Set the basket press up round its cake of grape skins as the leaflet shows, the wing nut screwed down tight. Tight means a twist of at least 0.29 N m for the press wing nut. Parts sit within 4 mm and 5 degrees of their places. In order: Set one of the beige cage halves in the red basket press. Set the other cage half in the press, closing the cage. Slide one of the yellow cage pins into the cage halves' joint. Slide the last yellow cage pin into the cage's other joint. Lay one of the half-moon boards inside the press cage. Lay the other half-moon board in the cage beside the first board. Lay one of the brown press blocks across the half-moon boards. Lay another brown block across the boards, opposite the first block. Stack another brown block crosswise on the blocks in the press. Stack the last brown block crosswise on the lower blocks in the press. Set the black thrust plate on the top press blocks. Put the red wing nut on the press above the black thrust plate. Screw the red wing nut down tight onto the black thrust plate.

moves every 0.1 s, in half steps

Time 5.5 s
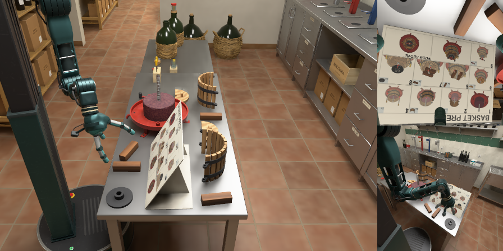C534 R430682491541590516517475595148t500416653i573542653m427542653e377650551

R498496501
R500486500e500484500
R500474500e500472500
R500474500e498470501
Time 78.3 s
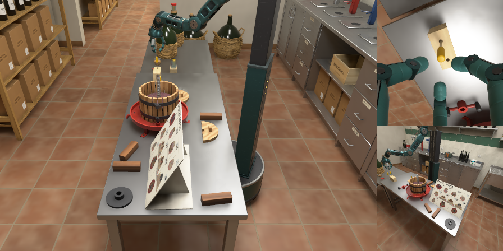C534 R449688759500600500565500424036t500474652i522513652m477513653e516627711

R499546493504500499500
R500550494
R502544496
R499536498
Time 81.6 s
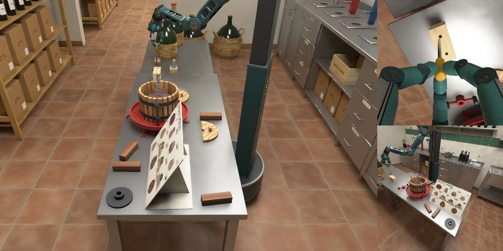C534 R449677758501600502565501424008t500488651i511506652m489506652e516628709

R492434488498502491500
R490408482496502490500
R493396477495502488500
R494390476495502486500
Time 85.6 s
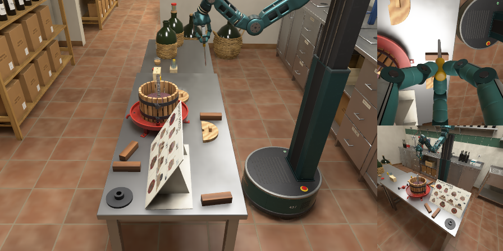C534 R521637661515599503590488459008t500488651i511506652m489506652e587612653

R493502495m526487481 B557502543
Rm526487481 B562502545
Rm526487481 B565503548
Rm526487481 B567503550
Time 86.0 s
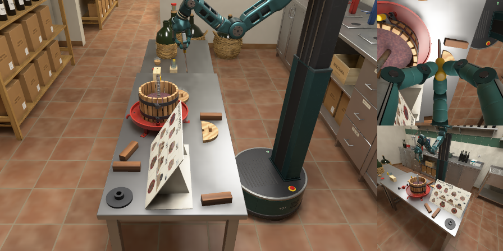C534 R497637639514599505595488470008t500488651i511506652m489506652e562612638

R500500497m526487481 B565503547
Rm526487481 B562502544
Rm526487481 B556502540
Ri473485479m526487481 B548502536
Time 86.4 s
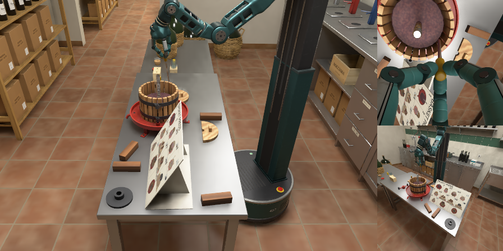C534 R472638608514599508598487484008t500488651i511506652m489506652e538612619

Rm526487481 B539501530
Rm526487481 B529501520
R507496505m526487481 B518501512
R505496506m526487481 B507500505
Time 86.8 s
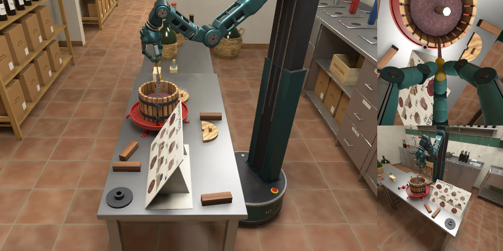C534 R464638595513599508599487490008t500488651i511506652m489506652e528612608

Rm526487481
Rm526487481
Rm526487481
Rm526487481
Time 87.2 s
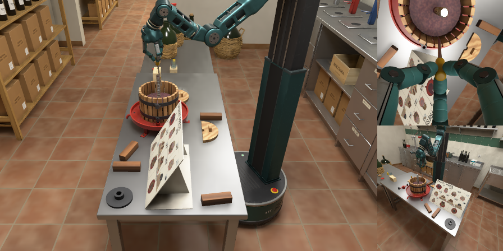C534 R465637596513599508599488490008t500488651i511506652m489506652e528612608

Rm526487481
Rm526487481
Rm526487481
Rm526487481
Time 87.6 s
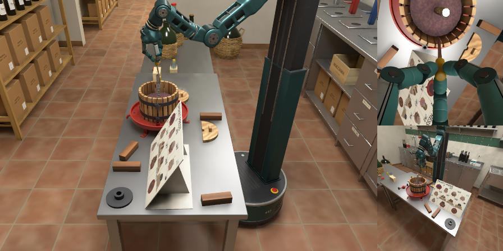C534 R464638596513599508599488490008t500488651i511506652m489506652e528612608

Rm526487481
R500502494498500501500m526487481
R499514474495504507500m526487481
R500524455492506512500m526487481
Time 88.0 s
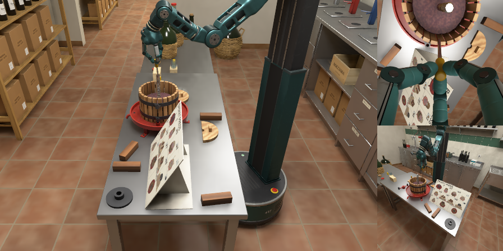C534 R464639593510599506599491488008t500488651i511506652m489506652e529613608

R505528448492506515500m526487481
R507526454492506515500m526487481
R506516473495504510500m526487481
R502504490497502503500m526487481
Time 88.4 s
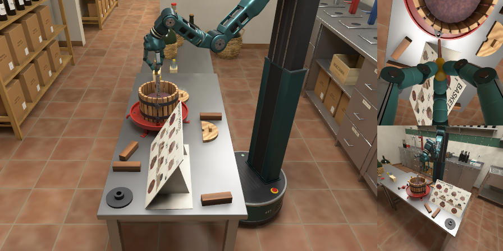C534 R465644584501600501599499485008t500488651i511506652m489506652e534618605

Rm526487481
Rm526487481
Rm526487481
Rm526487481
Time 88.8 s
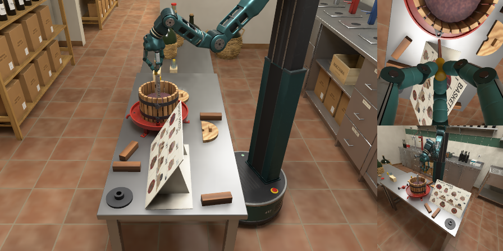C534 R465644584502600500599498485008t500488651i511506652m489506652e534618605

R501500502m526487481
Rm526487481
Rm526487481
Rm526487481
Rm526487481
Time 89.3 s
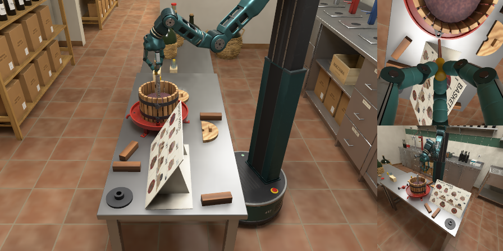C534 R465644585502600500599498485008t500488651i511506652m489506652e534618605

Rm526487482
R502512499m526487482
R500534500m526487482
R500546500501500502500m526487481
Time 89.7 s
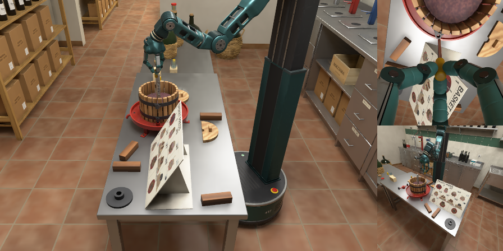C534 R465649585502600501599498485008t500488651i511506652m489506652e535619606

R497546500t501518490m526487481
R499538498m526488481
R500528500m526488482
R500524500m526488481
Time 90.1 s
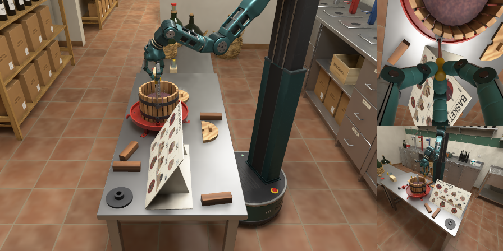C534 R465656584501600501599499485008t500488652i511506652m489506652e538622606

R500524500m526488481
R501528502m526488481
R500532500m526488481
R500538500m526488482
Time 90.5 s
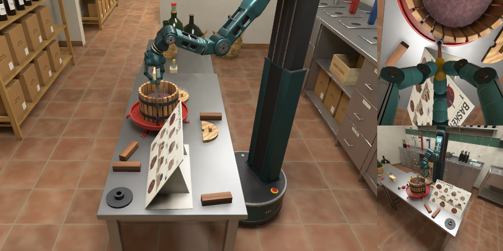C534 R465663584501600501599499485008t500488652i511506652m489506652e539623607

R500544500m526488482
R503546500m526488482
R502546499t501518490m526488482
R500546500t501518490m526488482
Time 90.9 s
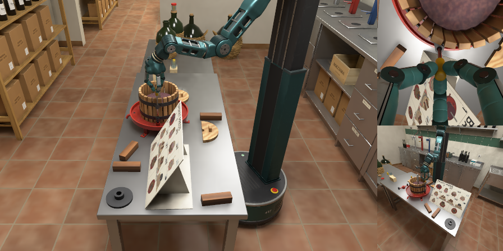C534 R465672584501600501599499485008t500488652i511506652m489506652e541625608

R500546500t501518490m526488482
R501544502t501518490m526488482
R500542500t501518490m526488482
R500536500t501518490m526488482
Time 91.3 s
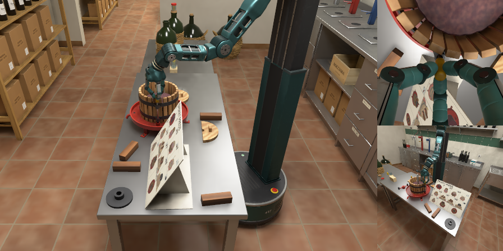C534 R465681584502600501599499485008t500488652i511506652m489506652e542626608

R500526500t501518490m526488482
R503516500t501518490m526488482
Rt501518490m526488482
R501502502t501518490m526488482
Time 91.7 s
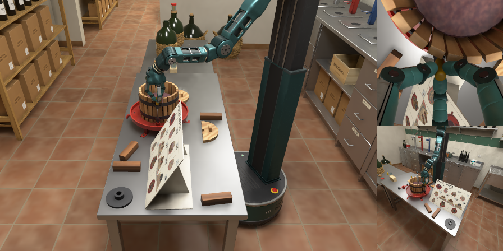C534 R465685584501600501599499485008t500488652i511506652m489506652e542626608

Rt501518490m526488482
Ri474485481m525488483
Rt500509496i487492492m513494493
Rt500499500i500500501m501500500
Ri501500500m499500500
Rt500499500i501501500m499501500
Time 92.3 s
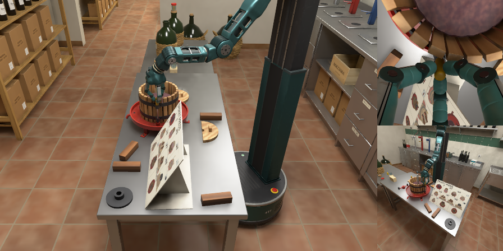C534 R465685584501600501599499485011t500486652i511507653m488507653e542626608

Rt500499499i502501499m499501499
Rt500498499i504502500m498501499
Rt500494500i508505501m495503500
Rt500494500i510506501m495503500
